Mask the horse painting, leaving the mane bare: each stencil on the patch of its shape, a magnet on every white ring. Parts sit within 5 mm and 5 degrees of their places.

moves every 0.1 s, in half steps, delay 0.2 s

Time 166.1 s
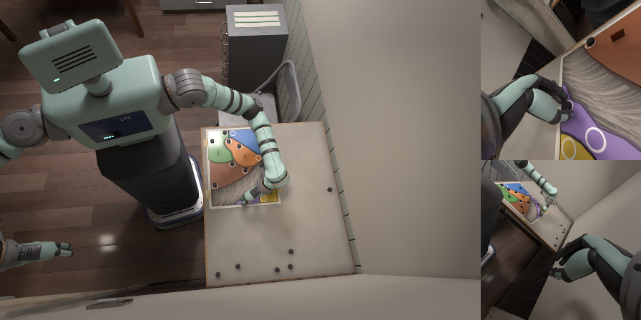C568 R393695264500600500600500504015t513525605i518553605m503554605e309677288 L524779321498600499582502557024t513479604i520443605m505442605e524735401

L494460473500498500500e510494476
L491464451500494500500
L486474430500492500500
L482484409500492500500
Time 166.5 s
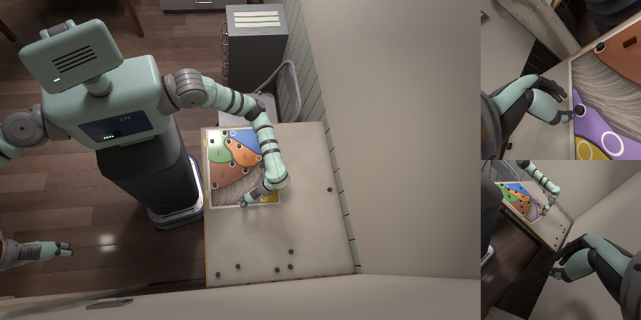C568 R393694264500600500600500504015t513525605i518553605m503554605e309677288 L523773316498600499582502558027t513480604i520441605m505440605e526733399

L479488394500490500500
L476490383497490499500e482508391
L477492378497490499500e472504384
L476494376499488498500e468494382
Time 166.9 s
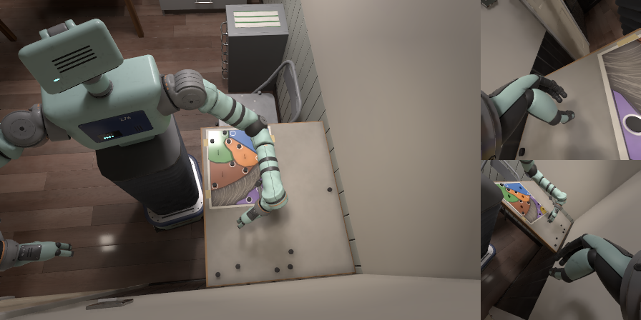C568 R393695264500600500600500504015t513525605i518553605m503554605e309677288 L520770295498600499577502563027t513480604i520441605m505440605e527733381

L476498379499488498500
L478506396497490499500
L483514417497492499500t500499500i500502500m500502500
L489516445t500495499i499501500m500502499
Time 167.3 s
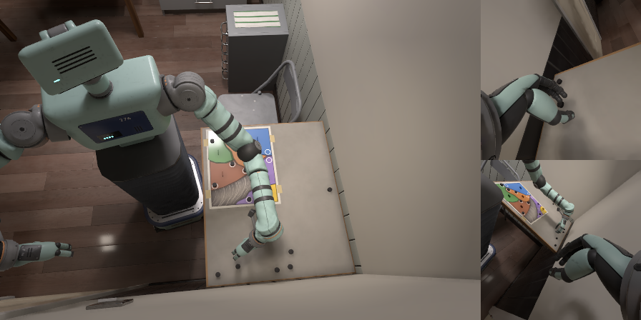C568 R393695264500600500600500504015t513525605i518553605m503554605e309677288 L515770267498600500572502569027t513480604i520441605m505440605e520732355

L492514467499496498500t500499500i500501500m500502500
L496508483t500496500i500501500m500502500
Lt500494499i500503500m500503500
Lt500496499i500502500m500501499
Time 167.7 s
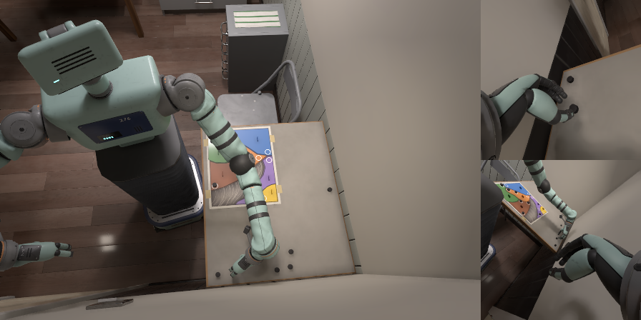C568 R393695264500600500600500504015t513525605i518553605m503554605e308677289 L513774256498600499570502572024t513478604i520442605m505442605e514728342

L499498503t500502500i500499500m500498500
Lt500507501i500497500m500496500
Lm500497501
hold
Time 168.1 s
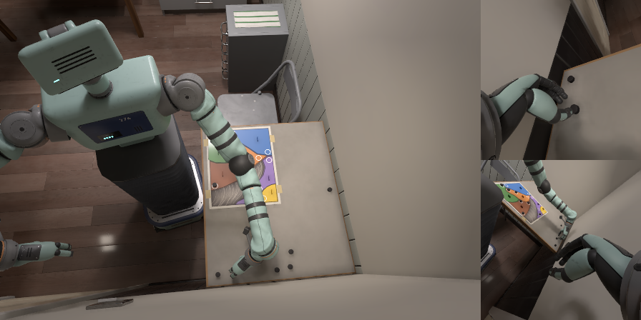C568 R393694264500600500600500504015t513525605i518553605m503554605e308677289 L513774255498600499569502572020t513475604i520443605m505443605e513728341

hold
hold
L499518503
L501536502t500496500i500502500m500503500
L500530500t500494500i500504500m500505500
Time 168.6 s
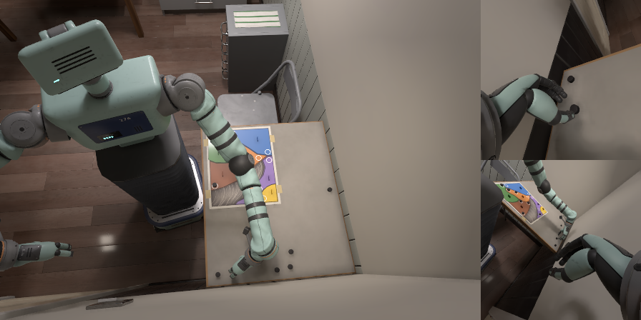C568 R393694264500600500600500504015t513525605i518553605m503554605e308677289 L513774255498600499569502572027t513481605i520441605m505440605e513728341

L498516501i500504500m500505500
L499504503499500498500t500496500i500504500m500505500
L499498503t500499499i500501500m500502499
Lt500493498i500503499m500504498
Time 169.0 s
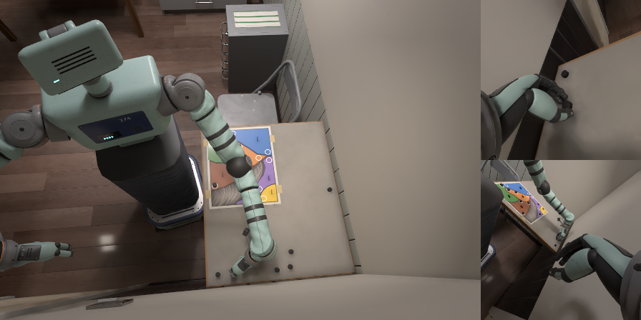C568 R393695264500600500600500504015t513525605i518553605m503554605e308677289 L513781255498600499569502572018t513475605i520445605m505445606e511729340

Lt500499500i500499500m500501500
L499496503t500495499i500502500m500503499
L499488503t500491497i499505499m500506498
L501478504t500492498i499504499m500505498
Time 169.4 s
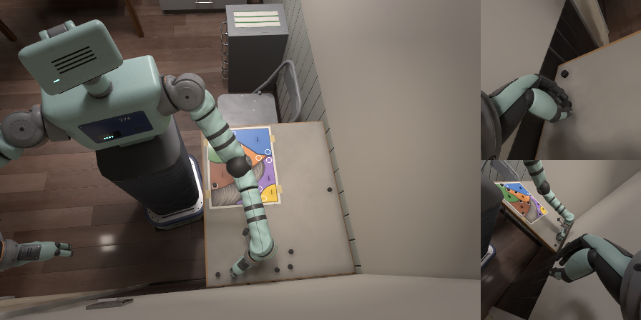C568 R393695264500600500600500504015t513525605i518553605m503554605e308677289 L513781255499600499569502572015t513474604i520446605m505447605e511729340

L503464515t500491497i499504499m500505498
L506456530t500490497m500506498
L509462549t501489497i499505499
L513472569t501488496i499506498m499507497
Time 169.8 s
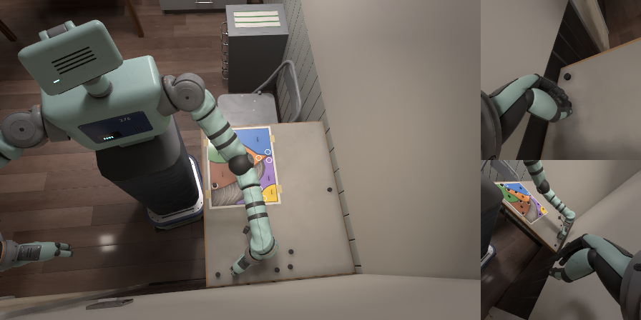C568 R393695264500600500600500504015t513525605i518553605m503554605e308677289 L513775257499600499569502572012t513472604i520447605m505448605e513729342

L516480588t501487496m499508497
L520488605t501488496m499507497
L523492612t501489497i500504499m500506498
L524494617t500490497e521508606
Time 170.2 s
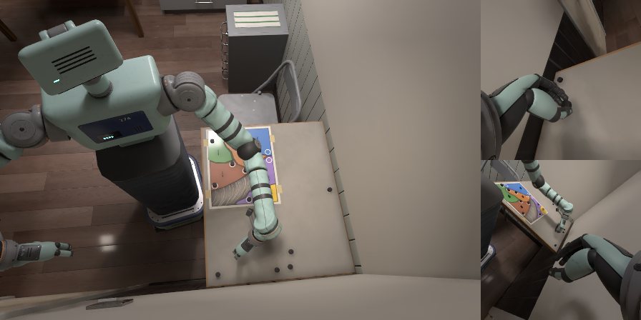C568 R393695264500600500600500504015t513525605i518553605m503554605e308677289 L516770273500600498569502572012t513472604i519447605m505448605e521733357

L525496619m500505498e515504608
L525500619t500491497i499503499e512496610
L523500620t500493498m500504498e506488609
L523498620t500494498i499502499e498482608
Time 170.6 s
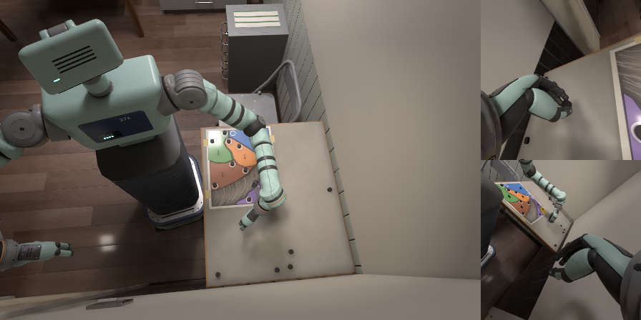C568 R393695264500600500600500504015t513525605i518553605m503554605e308677289 L521769299499600498569502572012t513472604i520447605m505448605e526735382

L525498619e490480606
L525500619i500503499e484478601
L525500619t500490497i500505499m500506498e477474598
L525498619t500487495i499506498m500507497e470472595
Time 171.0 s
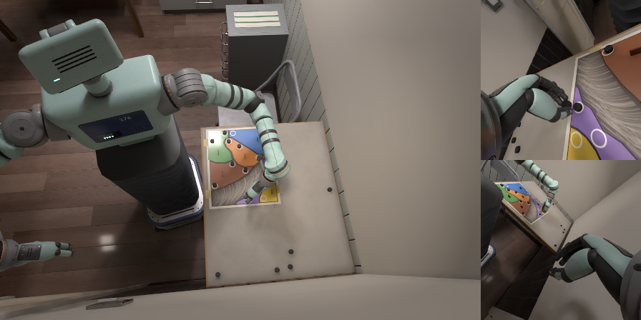C568 R393694264500600500600500504015t513525605i518553605m503554605e309677288 L526769325499600498569502572013t513473604i520447605m505448605e525731407

L525500619t500486495e465472587
L524504617m500507497e459476579
L520516600m500508497
L516526581i499506499
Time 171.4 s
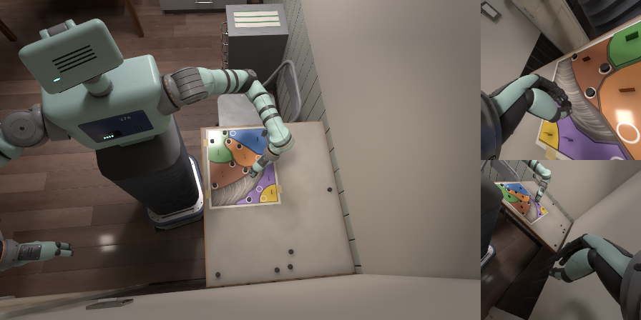C568 R393694264500600500600500504015t513525605i518553605m503554605e309677288 L531769351499600498569502572011t513472604i520447604m505448605e518726428

L512526557
L508522536
L503512519
L500502507t500489497i500505499m499506498
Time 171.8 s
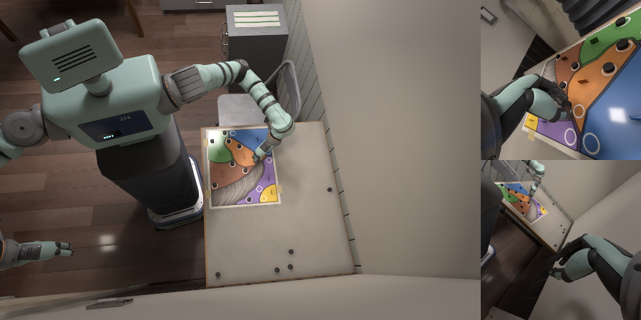C568 R393694264500600500600500504015t513525605i518553605m503554605e309677288 L535775366499600498569502572012t513472604i520447605m505448605e510724438

Lt500491498i500504499
Lt499492498i500503499m500505498
Lt499494498i499502499m500504498
Lt499496499i499501500m500503499
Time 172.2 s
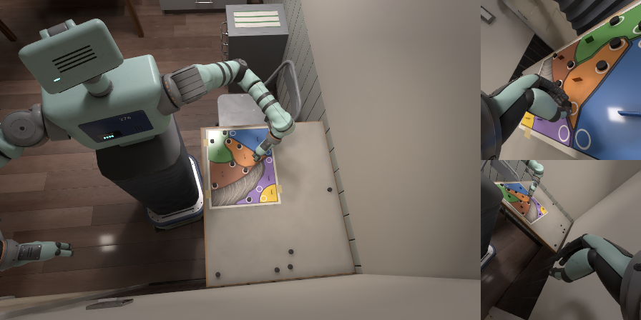C568 R393695264500600500600500504015t513525605i518553605m503554605e309677288 L535776368499600499569502572012t513472604i520448605m505448605e509724439

Lt499497499i499500500m500502499
Lt500498499
Li500500499
hold
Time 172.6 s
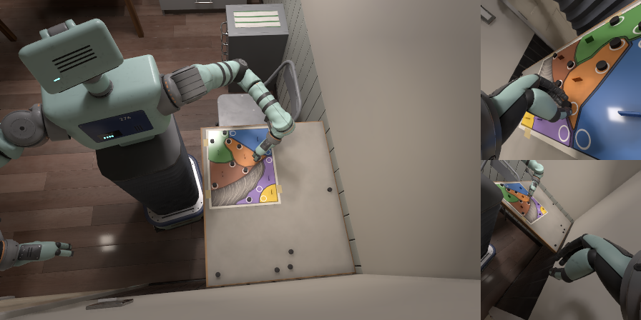C568 R393695264500600500600500504015t513525605i518553605m503554605e309677288 L535776368499600499569502572013t513473604i520447605m505448605e509724439

Lt500494499i500502500m500504499
Lt501489497i500505499m500506498
hold
hold
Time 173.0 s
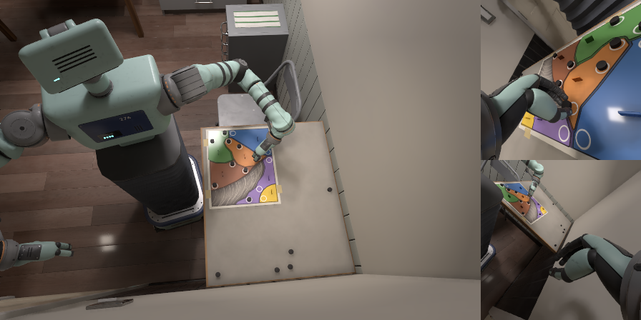C568 R393695264500600500600500504015t513525605i518553605m503554605e309677288 L535776368499600499569502572013t513473604i520447605m505448605e509724439

L498506501t500493498i499503499m500505498
L500514500t500494498i499502499
L500512500t500495499
L498506501i500502500m500504499
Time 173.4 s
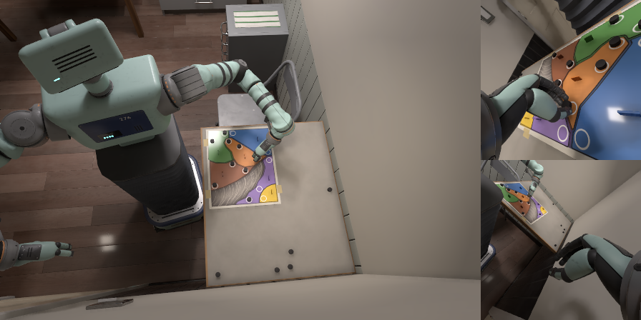C568 R393695264500600500600500504015t513525605i518553605m503554605e309677288 L535778368499600499569502572012t513473604i520448605m505448605e509725439

L498502501t500493498m500504498
L498500501t500494499m500503499
Lt500499499i499501499m500502499
L499498503t500501500i499500499m500501500
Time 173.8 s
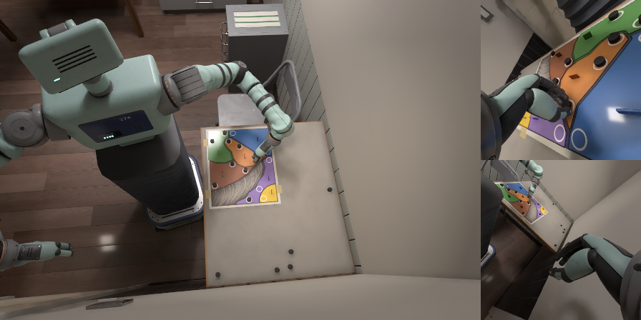C568 R393695264500600500600500504015t513525605i518553605m503554605e309677288 L535780368499600499569502572013t513473604i520447605m506448605e508726438

Lt500502500i500499500m500499500
Lt500502500i500498500m500498500
Lt500502500i500497500m500497500
Lt500503500m500497500
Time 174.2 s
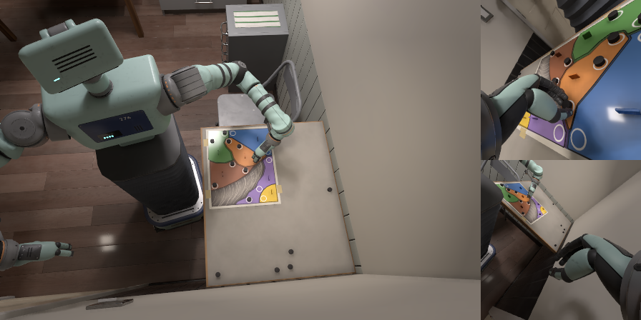C568 R393695264500600500600500504015t513525605i518553605m503554605e309677288 L535780368499600499569502572016t513475604i520446605m506447605e508726438

Lm500496500
Lt500502500
Li500499500
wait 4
L498488501
L499476498t500503500i500498500m500498500
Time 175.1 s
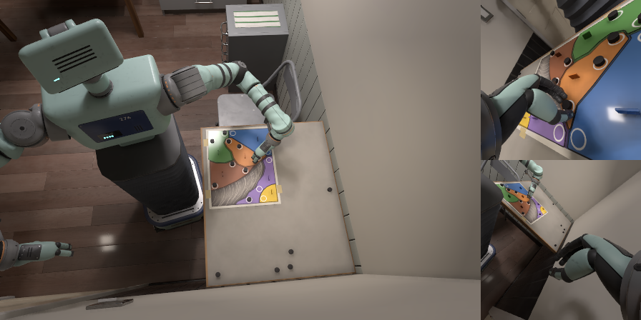C568 R393695264500600500600500504015t513525605i518553605m503554605e309677288 L535780368499600499569502572023t513478604i520443605m506442605e508726438

L504466488498496501500
L506462474498490501500t500502500
L513466455500484500500
L519474436500478500500e527510465
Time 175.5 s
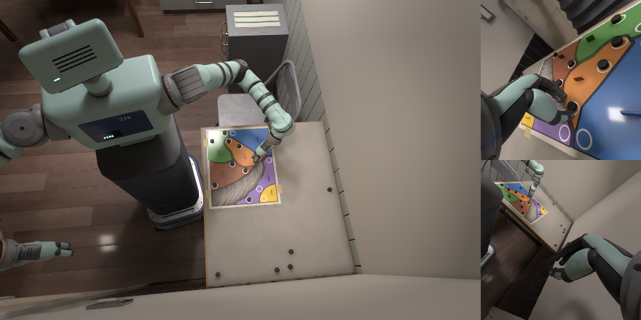C568 R393694264500600500600500504015t513525605i518553605m503554605e309677288 L535776367499600498568502573027t512480604i520441605m506441605e510724438

L525482415500472500500e530520448
L529488400500468500500e535522438
L532492391499468498500e537522426
L535494387499468498500e534522419
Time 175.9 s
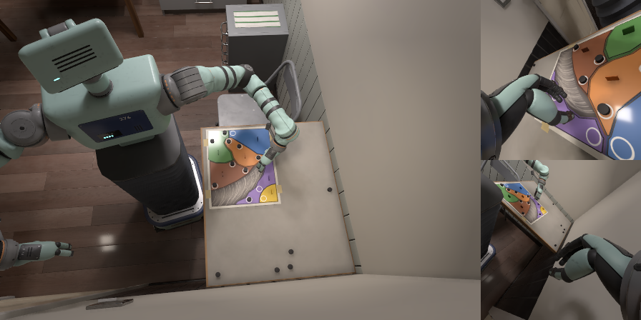C568 R393694264500600500600500504015t513525605i518553605m503554605e309677288 L540770353499600499556502583028t512481604i520441605m506440605e516725431

L533494385497468499500e531520411
L533494385497468499500e525518408
L533496385499466498500e520516402
L533496385499466498500e515512398
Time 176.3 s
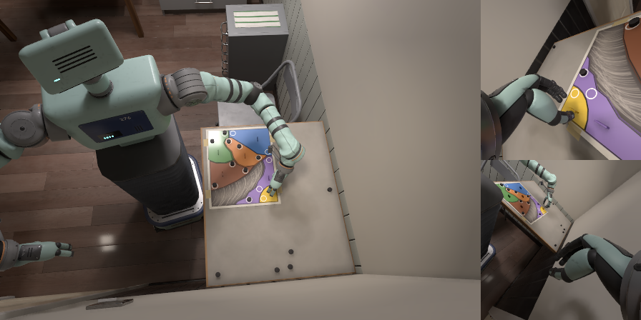C568 R394695264500600500600500504015t513525605i518553605m503554605e309677288 L548770328499600498534502594028t512481604i520441605m506440605e524730413

L533496385499468498500e507508393
L532498384499468498500
L532498384498468497500
L533500388498468497500
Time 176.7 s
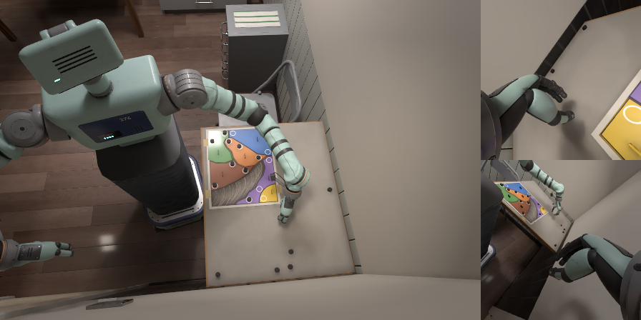C568 R393694264500600500600500504015t513525605i518553605m503554605e309677288 L556769302499600498510502600028t512481604i520441605m506440605e528732390

L527506404501472497500
L519514424501476497500t500498500i500502500m500502500
L513516448498482497500t501496499i500501500m500502499
L509514467498490497500t500499500m500502500
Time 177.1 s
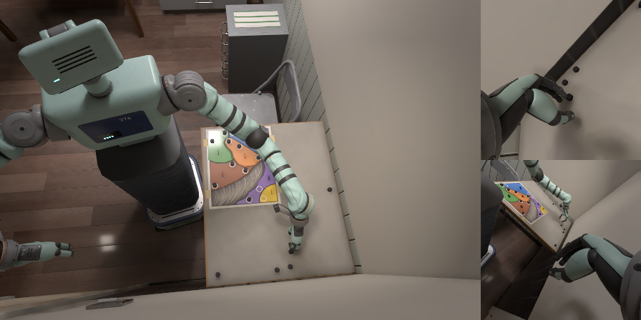C568 R393695264500600500600500504015t513525605i518553605m503554605e309677288 L563770278499600499487501599028t512481604i520441605m506440605e527729366

L504508485499494498500t500496499i500501500m500502499
Lt500494499i500503500m500503499
Lt500496500i500501500m500502500
Lt500502500i500499500m500499500
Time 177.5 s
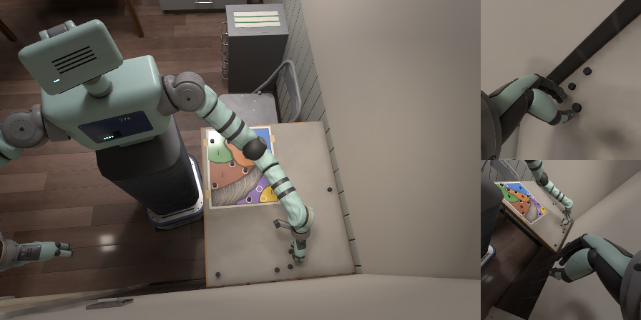C568 R393694264500600500600500504015t513525605i518553605m503554605e308677289 L566774269500600498477502597023t513478604i520442605m506442605e525727356

Lt500506501i500497500m500496501
Lt500506501
hold
hold
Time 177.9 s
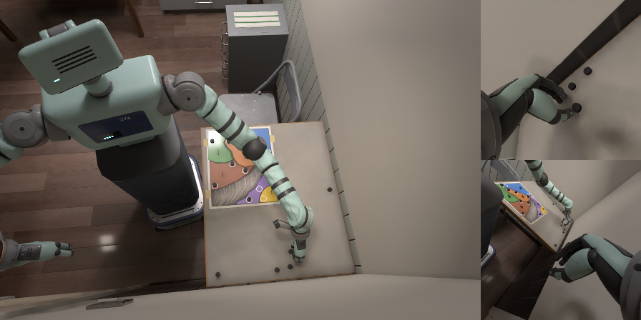C568 R393694264500600500600500504015t513525605i518553605m503554605e308677289 L566774269501600498477502597022t513477604i520442605m506443605e525727356

hold
hold
L497508499
L496518501
L494520502
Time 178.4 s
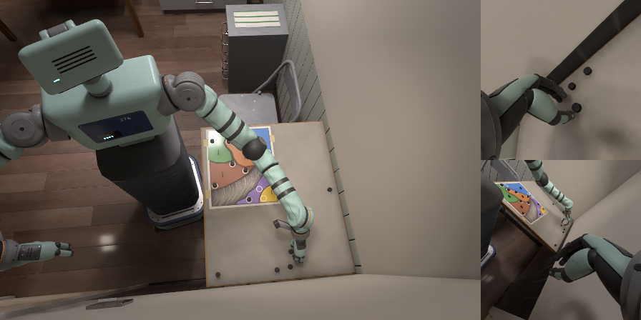C568 R393694264500600500600500504015t513525605i518553605m503554605e308677289 L566774269501600498477502597027t513481604i520441605m506440605e525727356

L494520499t500496500i500502500m500503500
L496516501t500494500i500504500m500505500
L497510502m500505500
L499506503t500496500i500504500m500505500
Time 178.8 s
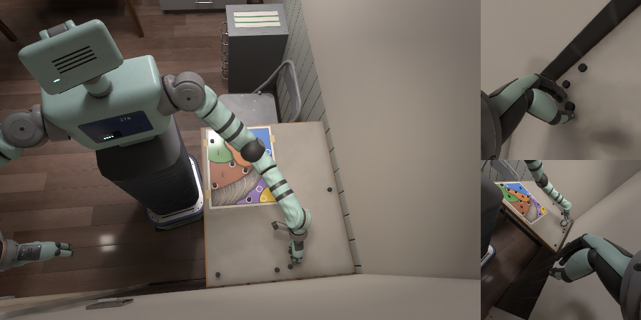C568 R393695264500600500600500504015t513525605i518553605m503554605e308677289 L565779269500600498477502597025t513479605i520442605m506442605e523728354

Lt500499500i500502500m500501500
L498496501t500496499m500502499
Lt501489497i499504499m500505498
L498494501t502483494i499507498m499508497
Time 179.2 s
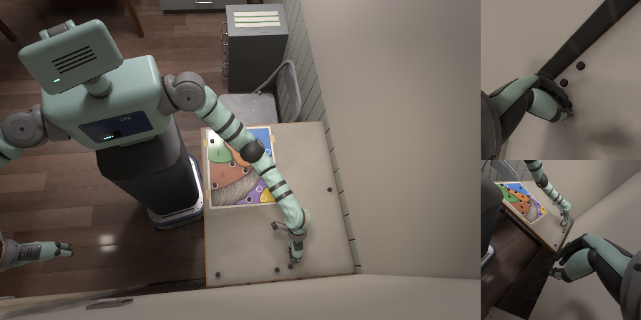C568 R393694264500600500600500504015t513525605i518553605m503554605e308677289 L565781269501600498477502597016t513475605i520446605m506446605e523728354

L498488501i499508498m499508497
L498478504t501486495
L493464514500496500500m500508497
L489454527500490500500m500507497
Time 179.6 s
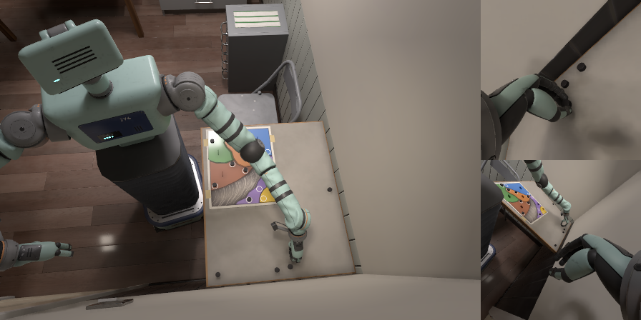C568 R393695264500600500600500504015t513525605i518553605m503554605e308677289 L565780268501600498477502597011t513471604i520446605m505448605e523728354

L480462545500484500500t500488496
L471472561500480500500t500489497i499506498m500506498
L462480576501476502500t500490497m500505498e493536582
L457486590501470502500t500491497i499505498m500504498
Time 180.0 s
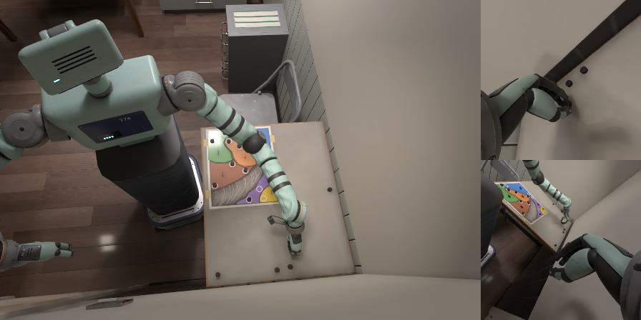C568 R393695264500600500600500504015t513525605i518553605m503554605e308677289 L562772276501600498468502595011t513471604i520447605m505448605e525731364

L454492599500468500500t501493498i499503499m500503499
L451496603500470500500t501494498
L450500604501470502500
L451504603501470502500t500493498
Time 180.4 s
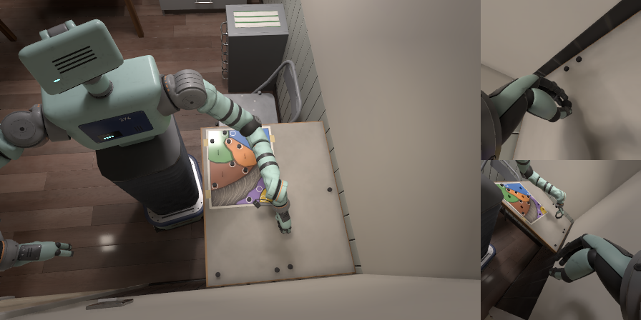C568 R393694264500600500600500504015t513525605i518553605m503554605e309677289 L552769296502600498448503585012t513472604i520447605m505448605e522739384

L459516589501474502500t500491497i500504499m500504498
L468526570501478502500t501490497i500505499m500505498
L478528549503484501500
L484524533503490501500t501489497i499506498m500506498
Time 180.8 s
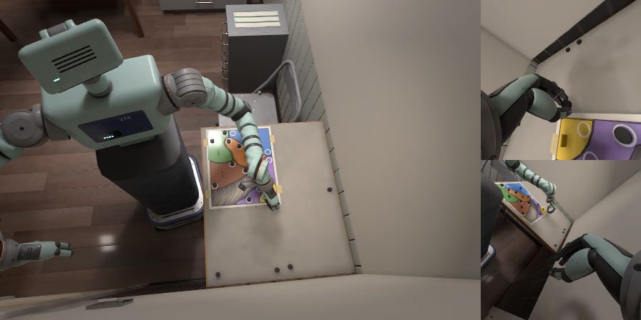C568 R393694264500600500600500504015t513525605i518553605m503554605e309677288 L542772316502600498431503572012t512472604i520447605m505448605e513744404

L492512517
L497502507t501491497i499505498m500505498
Lt501491498i499504499m500504499
Lt501493498i499503499m500503499
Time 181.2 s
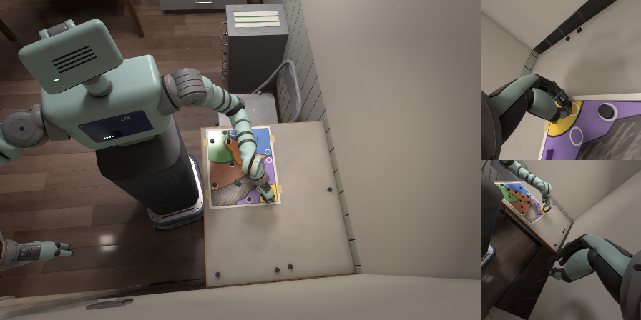C568 R393695264500600500600500504015t513525605i518553605m503554605e309677288 L539776322502600499427502568012t512472604i520447605m505448605e507746410

hold
Lt501494499i500502500m500503499
Lt500495499m500502499
Lt500496499
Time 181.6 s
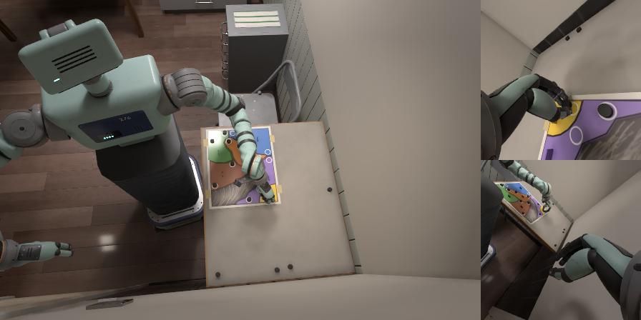C568 R393694264500600500600500504015t513525605i518553605m503554605e309677288 L539776322502600499427502568012t513472604i520447605m505448605e507746410

L499500503t500498499i499501499m500501499
L499508503t500499499
L498514504500498500500i500501500m500501500
L497510502t501496499i500502500m500502500
